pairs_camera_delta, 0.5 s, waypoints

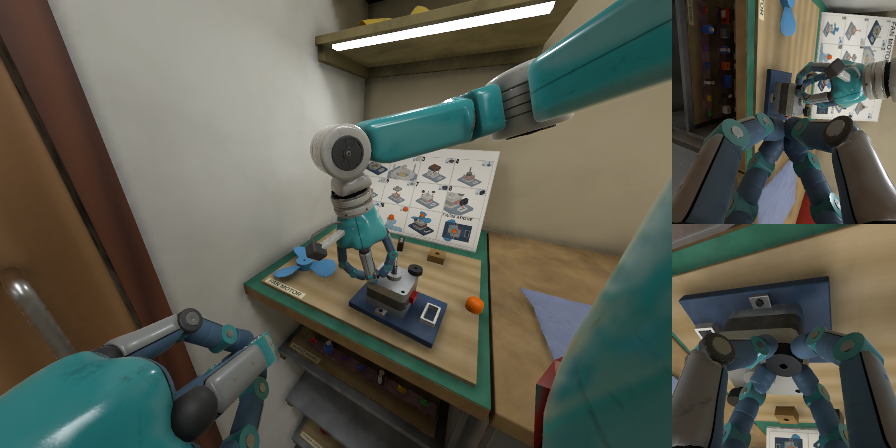R 63 85 394, 28 86 44, 3 -46 89, 20, tips 0 -15 122, 16 0 121, 0 18 123, -17 0 124. L -64 95 161, 22 7 97, -54 -82 19, 3, tips 0 8 122, 7 0 122, 0 -8 123, -7 0 122. Base. Head -44 24. Camera 1230, 0 -91 -41

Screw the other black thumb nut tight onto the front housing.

R: position x=+0 y=+0 z=+1 rotation rx=+15.7 ry=+47.9 rz=+23.8 grip=-15 thumb thumb_x=+0 thumb_y=+10 thumb_z=-5 index index_x=-11 index_y=-3 index_z=-4 middle middle_x=+0 middle_y=-13 middle_z=-6 ring ring_x=+18 ring_y=-2 ring_z=-10 | L: position x=+0 y=+0 z=+0 grip=-3 thumb thumb_x=+0 thumb_y=-2 thumb_z=-1 index index_x=-3 index_y=+0 index_z=-2 middle middle_x=+0 middle_y=+4 middle_z=-2 ring ring_x=+3 ring_y=+0 ring_z=-2 | head pan=+0.1 tilt=-0.1
